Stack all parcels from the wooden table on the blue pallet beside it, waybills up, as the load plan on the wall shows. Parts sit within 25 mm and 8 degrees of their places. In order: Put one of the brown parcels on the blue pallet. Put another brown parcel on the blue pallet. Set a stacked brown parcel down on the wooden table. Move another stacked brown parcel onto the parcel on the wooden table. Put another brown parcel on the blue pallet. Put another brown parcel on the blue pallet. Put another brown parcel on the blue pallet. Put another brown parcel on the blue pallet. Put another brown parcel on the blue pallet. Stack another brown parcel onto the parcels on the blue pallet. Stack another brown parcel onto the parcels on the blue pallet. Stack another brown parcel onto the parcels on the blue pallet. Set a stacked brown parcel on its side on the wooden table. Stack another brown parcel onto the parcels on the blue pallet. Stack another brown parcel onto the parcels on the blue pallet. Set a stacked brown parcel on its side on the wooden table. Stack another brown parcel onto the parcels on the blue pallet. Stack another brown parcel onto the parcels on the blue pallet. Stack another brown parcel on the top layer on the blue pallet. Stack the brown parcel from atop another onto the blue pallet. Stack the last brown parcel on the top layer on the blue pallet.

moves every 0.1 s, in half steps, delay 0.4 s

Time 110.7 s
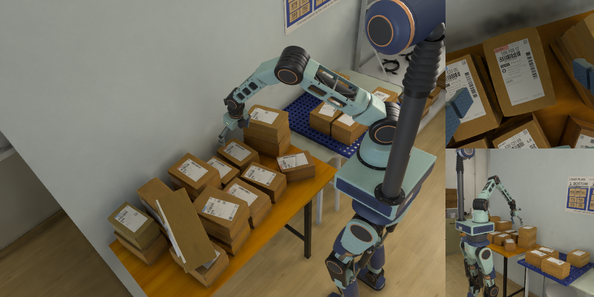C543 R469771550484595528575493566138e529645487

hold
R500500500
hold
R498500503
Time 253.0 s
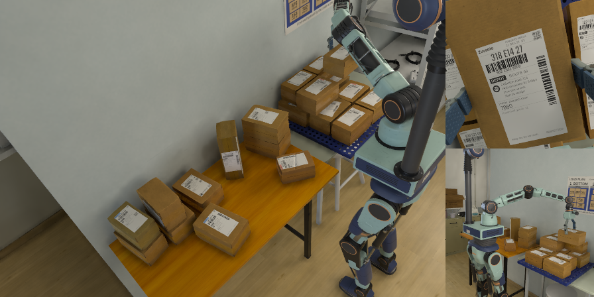C543 R614752662512599512569500428129e591668568

R492562498
R496548500e490534506
R498534499e493526505
R498522499e498514503
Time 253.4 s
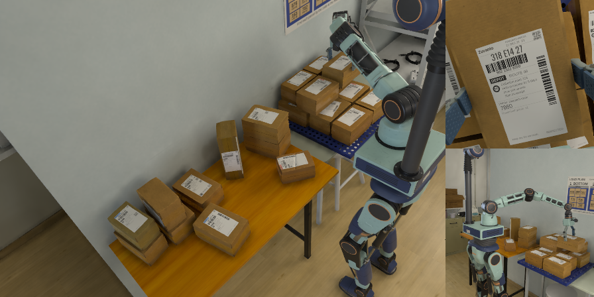C543 R613767662512599512569500428129e590674570

R499518497e500510504
R501508498e498506503
hold
hold
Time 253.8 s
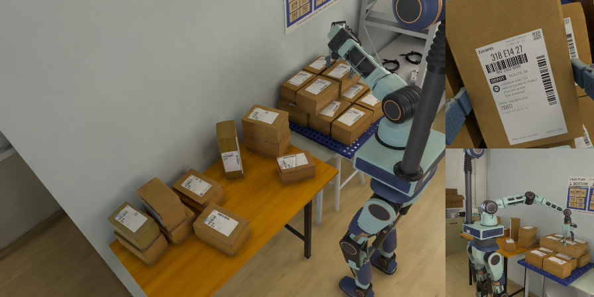C543 R612778662512599512569500428129e589681571

hold
R500496500
hold
hold
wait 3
